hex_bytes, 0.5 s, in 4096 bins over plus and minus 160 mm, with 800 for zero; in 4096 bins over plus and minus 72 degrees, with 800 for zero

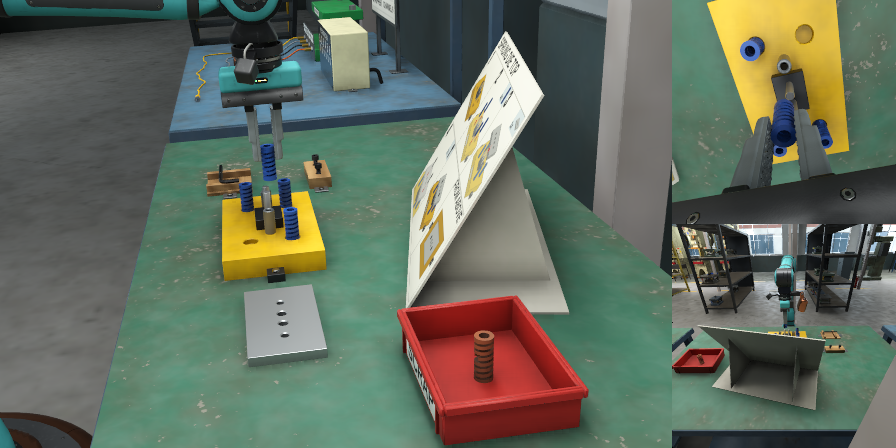R -117 322 1063, 0 100 1, -99 0 -14, 19. Camera 465, -2 38 92, 100 6 0

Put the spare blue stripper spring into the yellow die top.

9E0930A87800800800FFF
